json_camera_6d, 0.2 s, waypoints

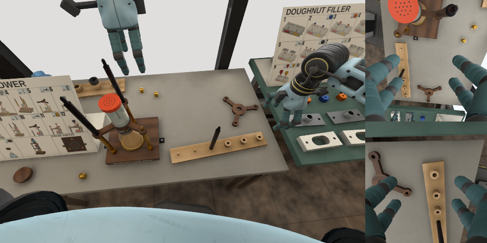R 321 -21 559, 0 52 85, 9 85 -52, 75, tips 19 -46 131, 19 45 131, -19 46 131, -19 -46 131. L -120 -156 389, -1 53 85, -21 -83 52, 69, tips 18 42 131, 19 -42 131, -19 -42 131, -19 42 131. Base. Camera 619, 0 -52 -85
{"right": {"position": [0.321, -0.021, 0.559], "rotation": [0.996, -0.076, 0.046, 0.088, 0.851, -0.518], "gripper": 0.075, "thumb": [0.019, -0.046, 0.131], "index": [0.019, 0.045, 0.131], "middle": [-0.019, 0.046, 0.131], "ring": [-0.019, -0.046, 0.131]}, "left": {"position": [-0.120, -0.156, 0.389], "rotation": [-0.978, 0.175, -0.116, -0.210, -0.830, 0.517], "gripper": 0.069, "thumb": [0.018, 0.042, 0.131], "index": [0.019, -0.042, 0.131], "middle": [-0.019, -0.042, 0.131], "ring": [-0.019, 0.042, 0.131]}, "base": [0.000, 0.000, 0.000]}

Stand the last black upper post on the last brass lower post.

{"right": {"position": [0.321, -0.021, 0.559], "rotation": [0.996, -0.075, 0.046, 0.088, 0.851, -0.518], "gripper": 0.075, "thumb": [0.019, -0.046, 0.131], "index": [0.019, 0.046, 0.131], "middle": [-0.019, 0.045, 0.131], "ring": [-0.019, -0.045, 0.131]}, "left": {"position": [-0.056, -0.121, 0.403], "rotation": [-0.984, 0.150, -0.091, -0.176, -0.834, 0.523], "gripper": 0.069, "thumb": [0.018, 0.043, 0.131], "index": [0.019, -0.043, 0.131], "middle": [-0.019, -0.042, 0.131], "ring": [-0.019, 0.042, 0.131]}, "base": [0.000, 0.000, 0.000]}
